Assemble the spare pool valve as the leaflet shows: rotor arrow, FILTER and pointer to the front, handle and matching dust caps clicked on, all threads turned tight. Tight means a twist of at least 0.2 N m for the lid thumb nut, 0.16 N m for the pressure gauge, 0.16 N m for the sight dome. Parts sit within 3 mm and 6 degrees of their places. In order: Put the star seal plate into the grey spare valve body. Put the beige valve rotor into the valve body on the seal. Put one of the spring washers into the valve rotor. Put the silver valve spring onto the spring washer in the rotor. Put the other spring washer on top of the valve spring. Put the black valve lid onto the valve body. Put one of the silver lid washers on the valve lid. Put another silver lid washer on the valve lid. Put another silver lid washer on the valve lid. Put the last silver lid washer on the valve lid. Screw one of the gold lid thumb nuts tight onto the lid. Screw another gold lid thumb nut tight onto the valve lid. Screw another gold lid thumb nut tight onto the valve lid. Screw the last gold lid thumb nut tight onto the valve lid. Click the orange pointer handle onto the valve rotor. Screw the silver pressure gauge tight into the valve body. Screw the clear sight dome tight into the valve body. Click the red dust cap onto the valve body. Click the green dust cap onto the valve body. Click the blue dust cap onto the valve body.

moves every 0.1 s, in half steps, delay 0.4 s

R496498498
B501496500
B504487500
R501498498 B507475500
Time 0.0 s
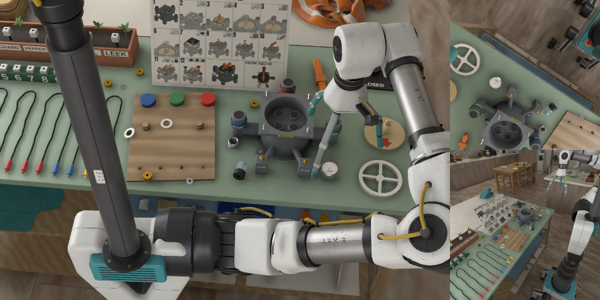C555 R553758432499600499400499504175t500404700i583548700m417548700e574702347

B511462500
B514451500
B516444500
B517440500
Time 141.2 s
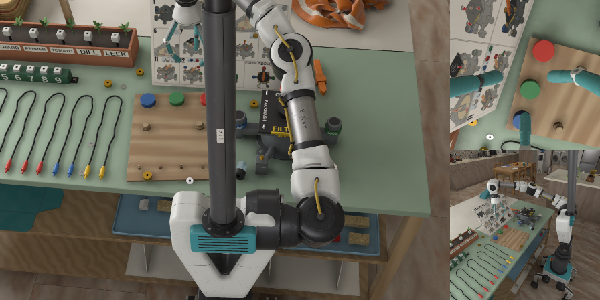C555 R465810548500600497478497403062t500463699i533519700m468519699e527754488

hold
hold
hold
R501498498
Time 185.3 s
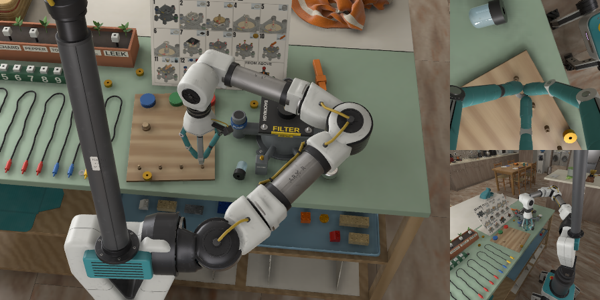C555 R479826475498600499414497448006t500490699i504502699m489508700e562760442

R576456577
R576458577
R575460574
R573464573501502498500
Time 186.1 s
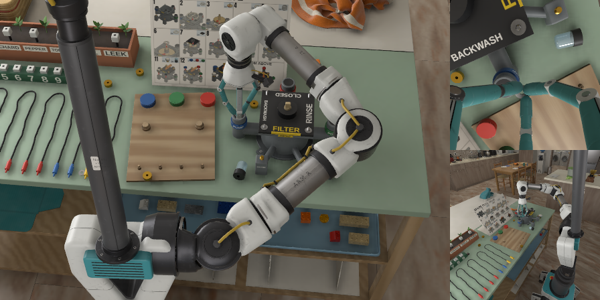C555 R506811503499600499414498449006t500490699i504502699m489508700e564759438

R546494547
R541498540
R530504530502500496500
R521510521
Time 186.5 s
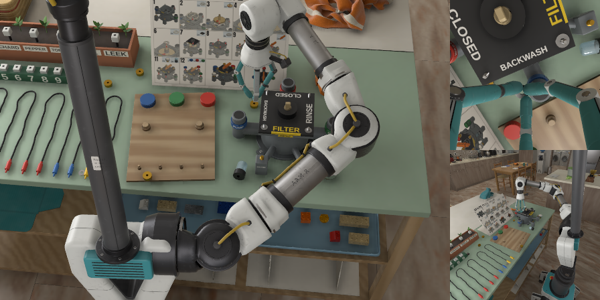C555 R515809512499600499414498450006t500490699i504502699m489508700e562758440

R510516512
R505518504
R502516501
hold
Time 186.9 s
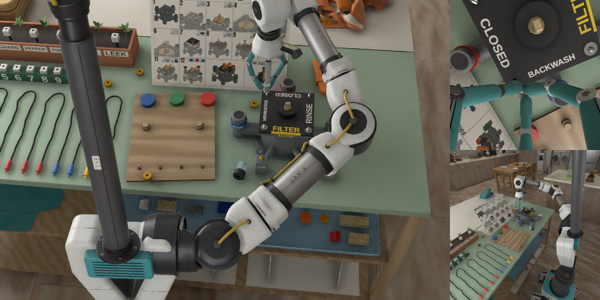C555 R521810518500600499414499449006t500490699i504502699m489508700e561758441

hold
hold
hold
R498498499
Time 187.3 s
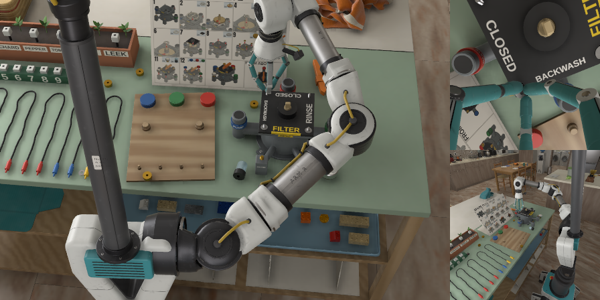C555 R522813519500600499414500449006t500490699i504502699m489508700e561759441

R497500501
R497502501
R496506498
R496508498
R497510496
R498510499
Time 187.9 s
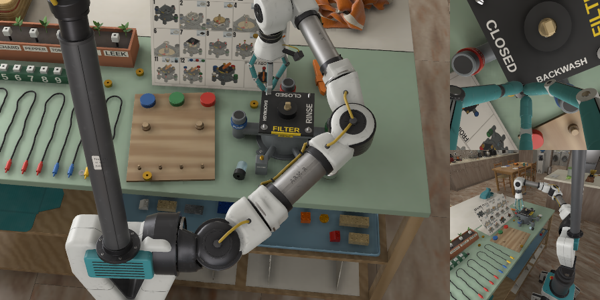C555 R522813519500600499414500449006t500490699i504502699m489508700e561759442

R498510499
R498510499
R497510496
R497510496
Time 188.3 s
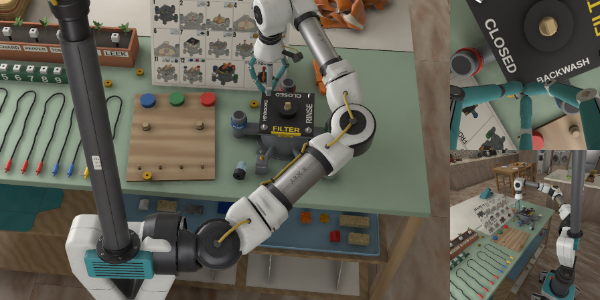C555 R522815519500600499414500450006t500490699i504502699m489508700e562760441

R497510496
R499508497
hold
R499498497
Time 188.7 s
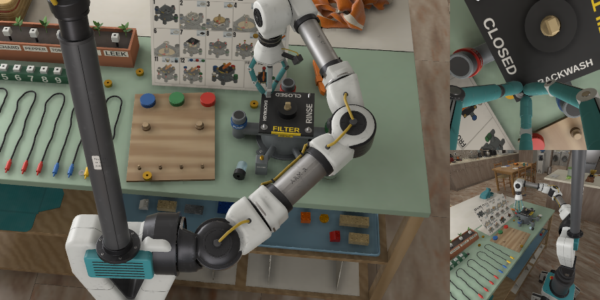C555 R522817519500600499414500449006t500490699i504502699m489508700e562761441

hold
hold
hold
hold
